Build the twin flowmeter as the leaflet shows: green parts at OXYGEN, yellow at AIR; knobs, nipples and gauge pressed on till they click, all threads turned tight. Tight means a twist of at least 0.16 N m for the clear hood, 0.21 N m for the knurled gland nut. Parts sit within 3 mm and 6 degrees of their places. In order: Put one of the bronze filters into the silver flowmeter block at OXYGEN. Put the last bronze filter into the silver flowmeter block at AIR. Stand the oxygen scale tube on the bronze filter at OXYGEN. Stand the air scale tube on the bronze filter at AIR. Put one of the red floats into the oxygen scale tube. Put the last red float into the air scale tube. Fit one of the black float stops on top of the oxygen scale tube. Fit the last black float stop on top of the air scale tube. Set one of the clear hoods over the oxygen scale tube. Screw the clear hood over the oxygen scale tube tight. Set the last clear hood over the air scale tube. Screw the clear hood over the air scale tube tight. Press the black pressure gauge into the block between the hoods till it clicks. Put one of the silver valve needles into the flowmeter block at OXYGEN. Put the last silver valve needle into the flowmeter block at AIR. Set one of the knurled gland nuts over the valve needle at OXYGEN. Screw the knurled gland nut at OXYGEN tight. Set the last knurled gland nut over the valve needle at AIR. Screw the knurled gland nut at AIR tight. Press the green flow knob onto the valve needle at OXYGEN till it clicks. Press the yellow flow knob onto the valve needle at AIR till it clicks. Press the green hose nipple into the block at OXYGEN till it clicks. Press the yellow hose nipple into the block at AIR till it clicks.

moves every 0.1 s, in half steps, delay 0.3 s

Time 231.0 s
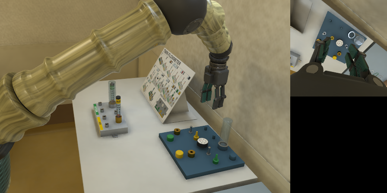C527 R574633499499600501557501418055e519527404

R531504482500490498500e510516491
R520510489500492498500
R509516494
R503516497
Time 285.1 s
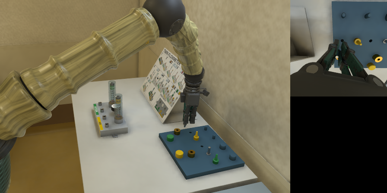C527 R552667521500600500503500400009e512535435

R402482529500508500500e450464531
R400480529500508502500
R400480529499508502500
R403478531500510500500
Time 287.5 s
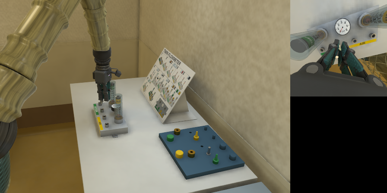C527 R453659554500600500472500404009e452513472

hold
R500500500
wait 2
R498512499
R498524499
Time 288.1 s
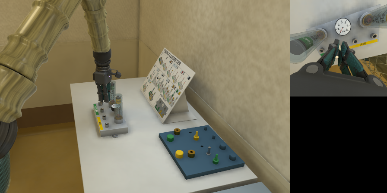C527 R453660553500600500472500404009e452513472

R500526498
R502522500
R500520500
R498518500
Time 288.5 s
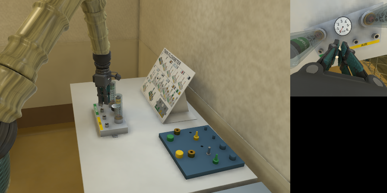C527 R453663553500600500472500404009e452515473

R498518500
R500514500
R500508500
hold
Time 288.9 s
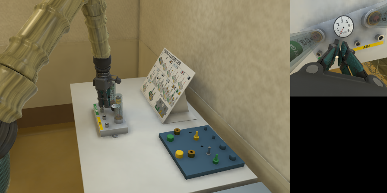C527 R453668553500600500472500404009e452518476

hold
R500502498500500500512
hold
R500500500
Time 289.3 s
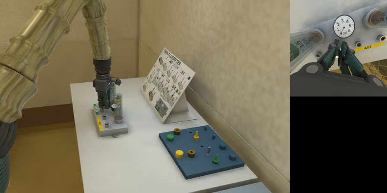C527 R453669553500600500472500404009e452519476

hold
hold
hold
R500482500e508492490
R500462500
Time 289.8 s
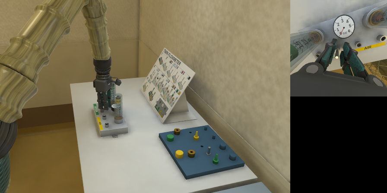C527 R453669553500600500472500404021e452519476

R500438500
R500424498
R500408500
R502404500e503452454
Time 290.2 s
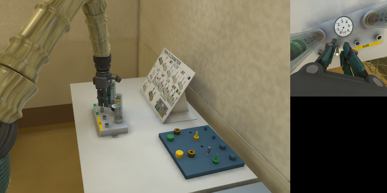C527 R453664553500600500472500404021e453517474

R509408496e511456452
R520422489498500500507
R534442481498498500500
R549462473500496500500
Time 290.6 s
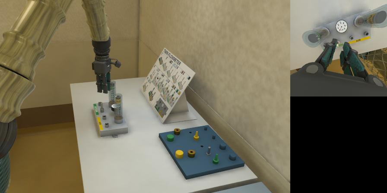C527 R453643553500600500472500404021e452506465

R566484461500494500500e549488457
R582500450500492500500
R592512446500492500500
R590514449500492500500
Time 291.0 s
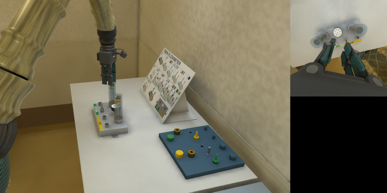C527 R462632548500600500474500404028e456499456

R588516447498492500500e562508460
R590516447498494500500e562510458
R592516446500494498500e557510457
R590516447500492498500
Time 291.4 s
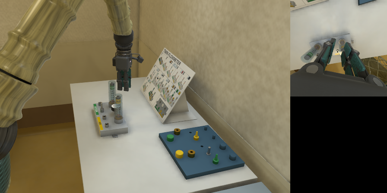C527 R481634536500600500480500402028e468499446

R588514449500492500500
R588514449500494500500
R590516447500494498500e552518454
R592516446500492498500
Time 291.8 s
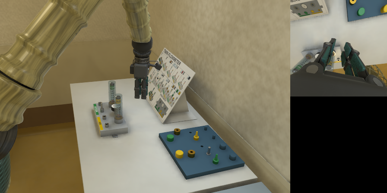C527 R501638524500600500485500401028e482501436

R590516449500492500500
R590516449500492500500e548522455
R588514449500494498500e546524453
R590514447500494498500e544526454
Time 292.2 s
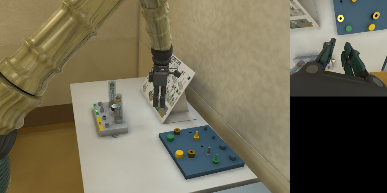C527 R521642511500600500491500400028e494505425

R588514447500492498500e542528454
R590514447500492498500e543530456
R586516449500494500500e539532457
R584516450500494500500e537532460
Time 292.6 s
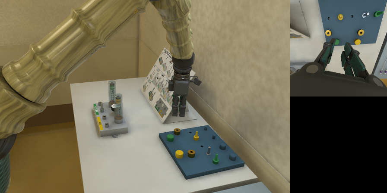C527 R541645499500600500496500400028e504511415

R579514453500494498500e532530465
R568514460500494498500e528528470
R554518468500494498500e522528480
R542522477500496498500e518526489
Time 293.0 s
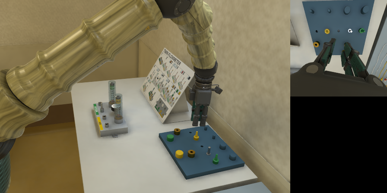C527 R560649488499600500502500400028e513518404

R529528483
R522534488500498500500
R514540490
R509538494
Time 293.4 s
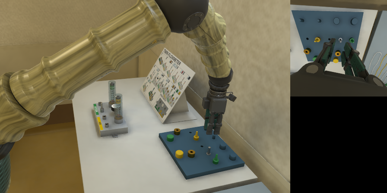C527 R572653481500600500505500400028e519524399

R503530497
R500518500
R498508500
hold
